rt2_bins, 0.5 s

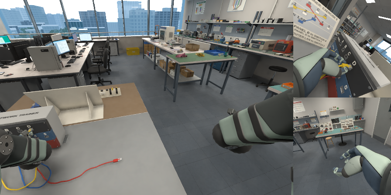R 450 -465 1127, 77 -31 -56, -38 -93 -1, 19, tips 13 17 104, 13 61 105, 5 36 62, -8 34 56. L 651 462 1064, 99 9 -10, 11 -98 17, 1, tips 10 -30 103, 15 -51 105, 6 -37 53, -8 -36 47. Base. Camera 143 -15 1517, 84 -15 -52, -17 -99 0

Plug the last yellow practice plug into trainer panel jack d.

0 127 128 128 128 128 128 194 128 128 128 128 128 128 128 128 128 128 128 128 137 128 129 124 128 127 255 129 118 121 130 138 120 128 128 128 128 128 128 128 128 128
